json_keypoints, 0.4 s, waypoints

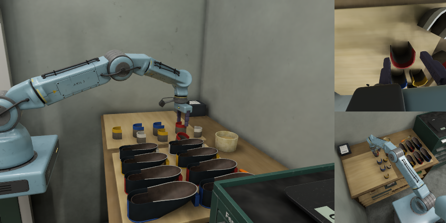R 735 176 67, -1 -1 -100, 17 -98 0, 60. Camera 357 -820 416, 29 92 -28, 96 -29 3
{"arm": {"points": [735.6, 176.9, 187.4, 727.7, 215.4, 67.2, 741.4, 136.9, 67.6]}}

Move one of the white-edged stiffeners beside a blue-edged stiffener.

{"arm": {"points": [735.2, 179.8, 212.0, 728.0, 218.2, 91.7, 741.4, 139.6, 92.2]}}
